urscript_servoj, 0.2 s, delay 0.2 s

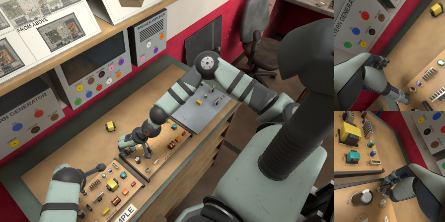R joints 107 0 50 95 28 19 -34, 501 81 54, 2 2 -100, 80 60 3, 4, tips 13 30 104, 20 45 105, 4 47 105, -9 36 47. L joints 137 57 35 116 45 14 -39, 508 302 156, 0 0 -100, -100 0 0, 81, tips 13 10 103, 18 -89 104, 3 -89 105, -11 -90 102. Torso joints 708. Base. Camera 93 338 904, 40 -49 -78, -75 -66 3
servoj([1.8644, 0.0009, 0.8809, 1.6516, 0.4955, 0.3272, -0.5948]) # right
rq_move(244) # right
set_thumb([0.013, 0.030, 0.104]) # right
set_index([0.020, 0.045, 0.105]) # right
set_middle([0.004, 0.047, 0.105]) # right
set_ring([-0.009, 0.036, 0.047]) # right
servoj([2.3876, 0.9918, 0.6128, 2.0303, 0.7801, 0.2428, -0.6807]) # left
rq_move(0) # left
set_thumb([0.013, 0.010, 0.103]) # left
set_index([0.018, -0.089, 0.104]) # left
set_middle([0.003, -0.089, 0.105]) # left
set_ring([-0.011, -0.090, 0.102]) # left
set_torso([0.708])
set_base([0.000, 0.000, 0.0000])

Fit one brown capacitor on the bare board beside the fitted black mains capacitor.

servoj([1.8619, 0.0019, 0.8781, 1.6545, 0.4926, 0.3313, -0.5953]) # right
rq_move(255) # right
set_thumb([0.013, 0.044, 0.099]) # right
set_index([0.018, 0.038, 0.102]) # right
set_middle([0.004, 0.039, 0.101]) # right
set_base([0.000, 0.000, 0.0002])
